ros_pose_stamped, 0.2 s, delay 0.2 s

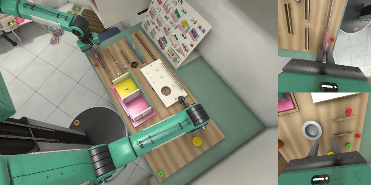R 528 -362 873, 0 0 -100, 100 -7 0, 41. L 379 255 900, 1 0 -100, -100 8 -1, 10. Base. Camera 320 -348 1620, 16 32 -93, 81 -58 -6
right_pose: {position: {x: 0.5282, y: -0.3617, z: 0.8732}, orientation: {x: 0.733, y: 0.681, z: 0.000, w: 0.000}}
right_gripper: {position: 0.0413}
left_pose: {position: {x: 0.3788, y: 0.2549, z: 0.8998}, orientation: {x: -0.677, y: 0.736, z: -0.004, w: 0.000}}
left_gripper: {position: 0.0102}
base: {forward: 0.0000, left: 0.0000, turn_left: 0.000}

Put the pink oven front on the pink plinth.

right_pose: {position: {x: 0.5283, y: -0.3616, z: 0.8733}, orientation: {x: 0.733, y: 0.681, z: 0.001, w: 0.000}}
left_pose: {position: {x: 0.3777, y: 0.2445, z: 0.9770}, orientation: {x: -0.677, y: 0.736, z: -0.004, w: 0.001}}
left_gripper: {position: 0.0000}
base: {forward: 0.0001, left: 0.0001, turn_left: 0.000}
